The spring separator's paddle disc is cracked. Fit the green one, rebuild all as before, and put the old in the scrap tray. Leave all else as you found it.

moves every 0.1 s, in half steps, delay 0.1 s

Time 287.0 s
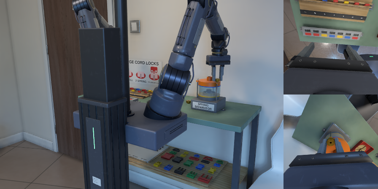C513 R594559600500600500400500497030e557462542 L445553679500600500581500441110e426463610

R499498497500436500500
R501498498500398500500
R501500498500390500500
R501500498500388500500
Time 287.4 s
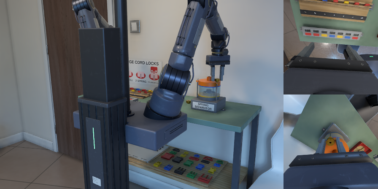C513 R593559600500600500404500471035e558463541 L445554679500600500581500441110e426463610

R499500497500390500500
R499498497502390501500
R499498497502390501500
R499498497500388500500
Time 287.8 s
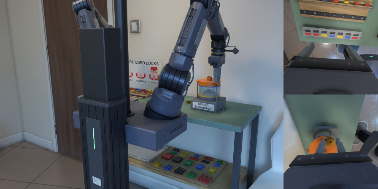C513 R593559600500600500457500410035e560463539 L445554679500600500581500441110e426463610

R500498500500392500500
R500498500500392500500
R499500497501388498500
R499500497501388498500
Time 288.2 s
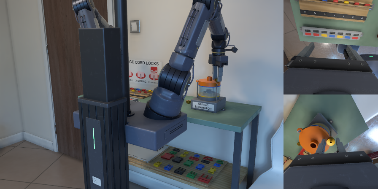C513 R594559601500600500538500407035e562464538 L445554679500600500581500441110e426463610

R499498497500390500500
R501498498500388500500
R501500498500388500500
R499500497500390500500
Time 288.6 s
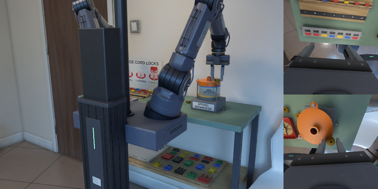C513 R594559600500600500597500477035e565465536 L445554679500600500581500441110e426463610

R498500499500390500500
R498498499501390498500
R499498497501390498500
R499498497500390500500
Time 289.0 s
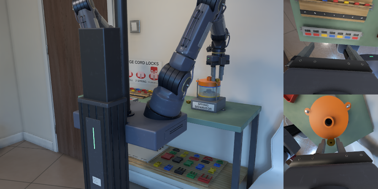C513 R593559600500600500588500548035e566466536 L445554679500600500581500441110e426463610

R501500498500392500500
R501500498500388500500
R499498497500390500488
R498498499500390500500
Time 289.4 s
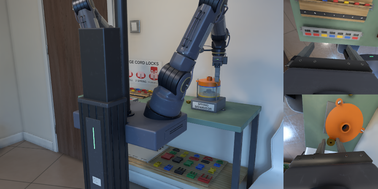C513 R594559600500600500523500597035e568466535 L445554679500600500581500441110e426463610

R499500497500396500500
R499500497500438500500
R501500498503478499500
hold
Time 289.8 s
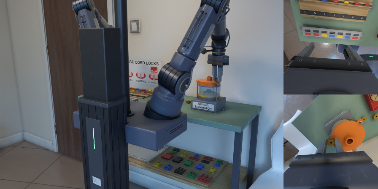C513 R593559600500600500456500590027e569467534 L445554679500600500581500441110e426463610

R501500498500500500495
hold
hold
R501500498500548500500
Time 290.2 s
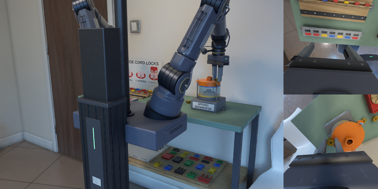C513 R593559600500600500454500589027e569467534 L445554679500600500581500441110e426463610

R501500498500594500500
R501500498500610500500
R501500498500612500500
R499500497500610500500
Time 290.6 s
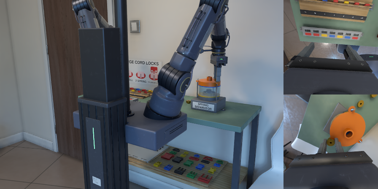C513 R593559600500600500508500600027e568467534 L445554679500600500581500441110e426463610

R499500497500610500500
R499500497500610500500
R499500497500612500500
R500500496500612500500
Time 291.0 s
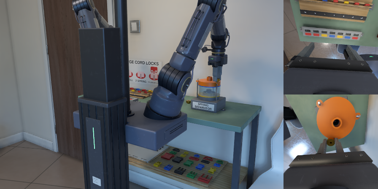C513 R594559601500600500579500562027e566466535 L445554679500600500581500441110e426463610

R500500496500610500500
R498500495500608500500
R497500497500604500500
R497500497500580500500
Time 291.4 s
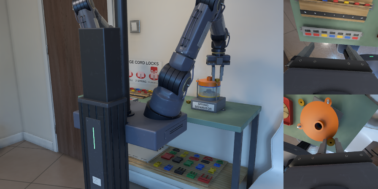C513 R594559601500600500598500482027e565465537 L445554679500600500581500441110e426463610

R497500497500552500500
R497500497500538500500
R497500497499536502500
R497500497499536502500
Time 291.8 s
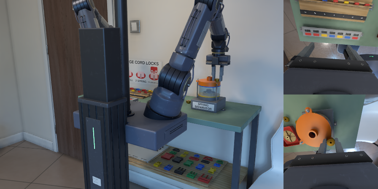C513 R594559601501600500580500439027e564465537 L445554679500600500581500441110e426463610

R497500497500542500500
R497500497500568500500
R497500497501594503500
R497500497501606503500
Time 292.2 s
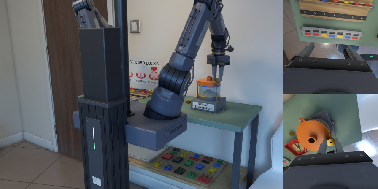C513 R594559601501600500551500414027e563464538 L445554679500600500581500441110e426463610

R497500497500608500500
R496500499500610500500
R496500499499612502500
R496500499501612503500
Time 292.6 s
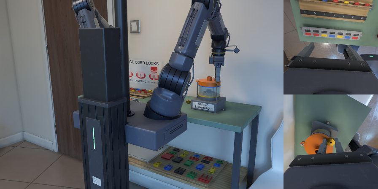C513 R594559600501600500472500404027e561464539 L445554679500600500581500441110e426463610

R496500499502612501500
R496500499500608500500
R496500499500610500510
R496500499500610500509
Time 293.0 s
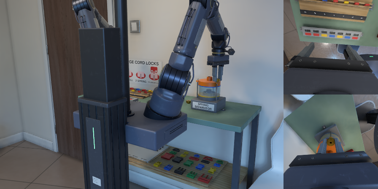C513 R594559600500600500406500466027e558463541 L445554679500600500581500441110e426463610

R498500499500594500500
R500498500500516500500
R501498498500436500500
R499498497500396500500
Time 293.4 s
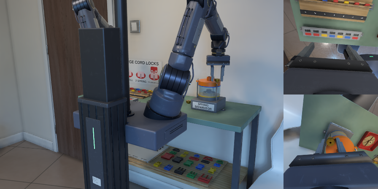C513 R593559600500600500400500509036e557463542 L445554679500600500581500441110e426463610

R499498497500388500500
R501498498500390500500
R501500498500392500500
R499500497500390500500
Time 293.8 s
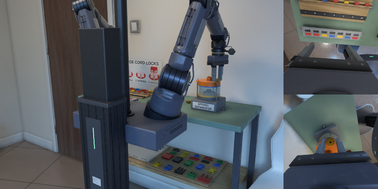C513 R593559600500600500424500434036e560463540 L445554679500600500581500441110e426463610

R499500497502390501500
R501498498502388501500
R501498498500390500500
R498498499500392500500
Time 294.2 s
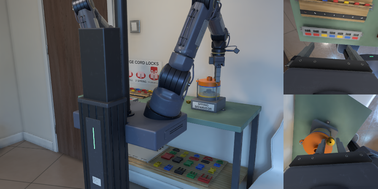C513 R594559600500600500499500400036e562464538 L445554679500600500581500441110e426463610

R498500499500388500500
R499500497501390498500
R499498497501392498500
R499498497500388500500
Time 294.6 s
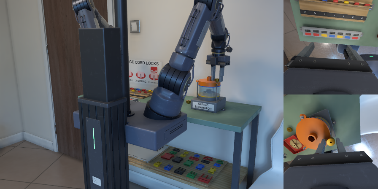C513 R593559600500600500573500431036e564465537 L445554679500600500581500441110e426463610

R501500498500388500500
R501500498500390500500
R499498497500390500500
R498498499500390500500
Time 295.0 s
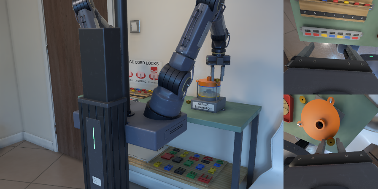C513 R594559600500600500600500509036e565465536 L445554679500600500581500441110e426463610

R501500498501390498500
R501500498501390498500
R499498497500392500500
R498498499500392500500
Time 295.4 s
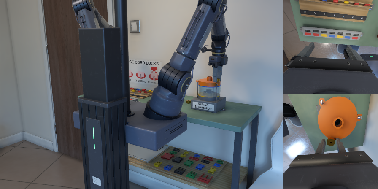C513 R594559600500600500560500580036e567466535 L445554679500600500581500441110e426463610

R498500499500392500487
R499500497500388500500
R499498497500398500500
R499498497500436500500
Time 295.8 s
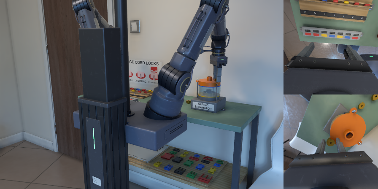C513 R593559600500600500481500598036e569467534 L445554679500600500581500441110e426463610

R501498498502478501500
hold
R501498498501500498494
hold
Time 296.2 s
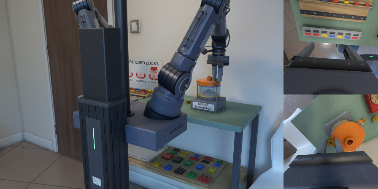C513 R593559600500600500454500589028e569467533 L445554679500600500581500441110e426463610

hold
R500498500500500500500
R500498500500508500500
R501498498500546500500
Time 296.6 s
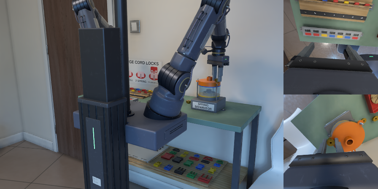C513 R593559600500600500455500589027e569467533 L445554679500600500581500441110e426463610

R501498498500588500500
R501498498500608500500
R501498498500614500500
R501498498500610500500
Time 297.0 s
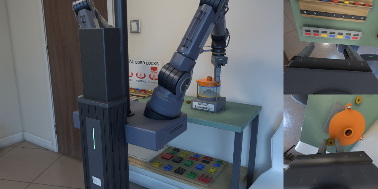C513 R593559600500600500517500598027e568467534 L445554679500600500581500441110e426463610

R501498498500610500500
R499498497500614500500
R500498496500614500500
R500498496500610500500
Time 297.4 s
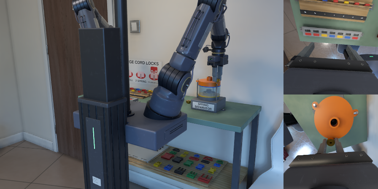C513 R594559601500600500585500552027e567466535 L445554679500600500581500441110e426463610

R500498496500604500500
R498498495499580502500
R498498495499554502500
R498498495499540502500
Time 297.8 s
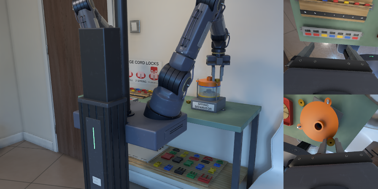C513 R594559601500600501599500488027e565465536 L445554679500600500581500441110e426463610

R498498495499536502500
R498498495499536502500
R498498495500542500500
R497498497499566502500
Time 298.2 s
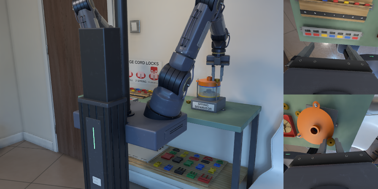C513 R594559601500600501591500460027e564465537 L445554679500600500581500441110e426463610

R497498497499594502500
R497498497499608502500
R495498496499612502500
R495500496499608502500
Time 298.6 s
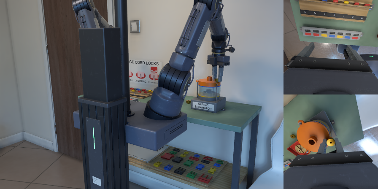C513 R594559601500600500544500410027e563464538 L445554679500600500581500441110e426463610

R495500496499612502500
R494498498499610502500
R496498499499610502500
R496498499500610500500
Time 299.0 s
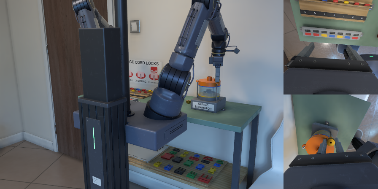C513 R594559600500600500462500407027e561464539 L446554679500600500581500441110e426463610

R496500499500610500500
R496500499502612501500
R496500499502610501510e482496512
R496500499500610500508
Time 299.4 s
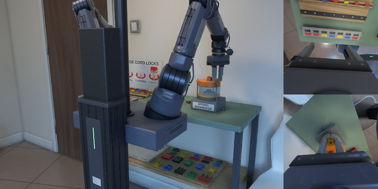C513 R594559600500600500406500467027e559463541 L445554679500600500581500441110e426463610

R498498499500594500500
R498498499502520501500
R498500499500434500500
R499500497500396500500
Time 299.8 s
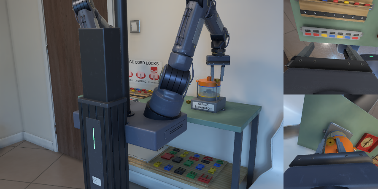C513 R593559600500600500400500502035e556462542 L445554679500600500581500441110e426463610

R501498498500388500500
R501498498500390500500
R499500497500390500500
R499500497500390500500
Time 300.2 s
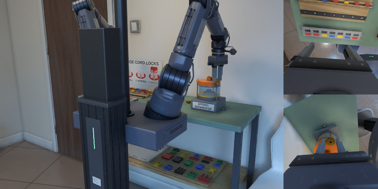C513 R594559600500600500431500428035e559463541 L445554679500600500581500441110e426463610

R499498497500388500500
R501498498500388500500
R501500498500390500500
R499500497500390500500
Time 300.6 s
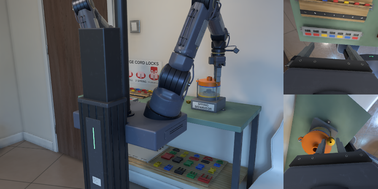C513 R594560600500600500509500400035e561464539 L445554679500600500581500441110e426463610

R498498499502392501500
R498498499502390501500
R501498498501390498500
R499498497501390498500
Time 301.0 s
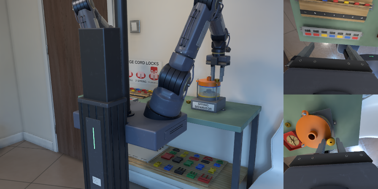C513 R593559600500600500580500440035e563465538 L445554679500600500581500441110e426463610

R499500497500390500500
R501500498500390500500
R501498498500390500500
R499498497500390500500
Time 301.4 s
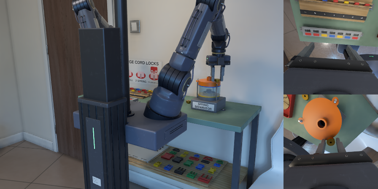C513 R594559600500600500596500529035e566465536 L445554679500600500581500441110e426463610

R498500499501390498500
R498500499501390498500
R499498497500388500500
R501498498500390500500
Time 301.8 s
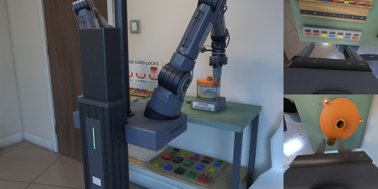C513 R593560600500600500552500585035e567466535 L445554679500600500581500441110e426463610

R501500498501388498488
R499500497501390498500
R499498497500398500500
R499498497500438500500
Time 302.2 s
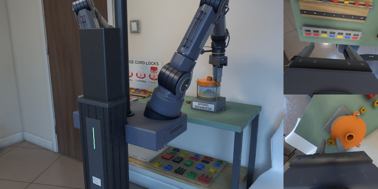C513 R593560600500600500472500596033e568467534 L445554679500600500581500441110e426463610

R499498497500476500500
hold
R499498497500500500494
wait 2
R499498497500548500500
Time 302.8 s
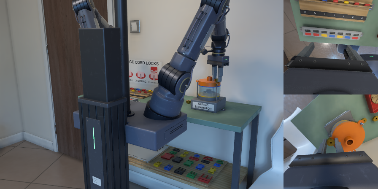C513 R593560600500600500454500589027e569467534 L445554679500600500581500441110e426463610

R498498499500594500500
R499498497500608500500
R499498497500610500500
R499498497500610500500
